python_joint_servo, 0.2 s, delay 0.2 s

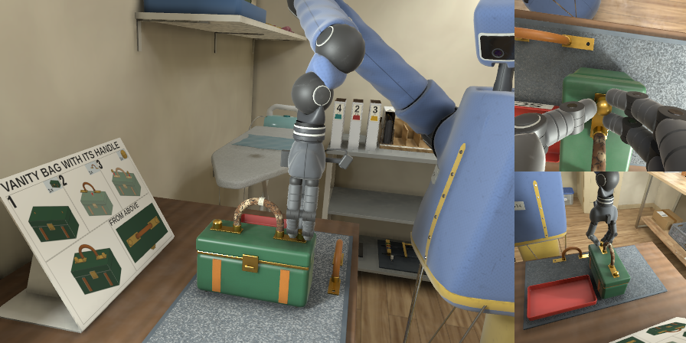R joints 129 -3 -99 111 -64 32 122, 489 256 164, 0 1 -100, 6 100 1, 8, tips 0 -16 176, 15 16 178, -15 14 177. Torso joints 489. Camera 497 1051 496, 10 -96 -27, -99 -12 5
arm.servo_j([2.255, -0.051, -1.722, 1.936, -1.123, 0.560, 2.124])
arm.gripper.move(0.008)
arm.move_thumb(0.000, -0.016, 0.176)
arm.move_index(0.015, 0.016, 0.178)
arm.move_middle(-0.015, 0.014, 0.177)
torso.move(0.489)

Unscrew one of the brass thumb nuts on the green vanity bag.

arm.servo_j([2.317, -0.060, -1.787, 1.936, -1.024, 0.596, 1.429])
arm.gripper.move(0.000)
arm.move_thumb(0.000, -0.006, 0.172)
arm.move_index(0.015, 0.007, 0.175)
arm.move_middle(-0.015, 0.009, 0.175)
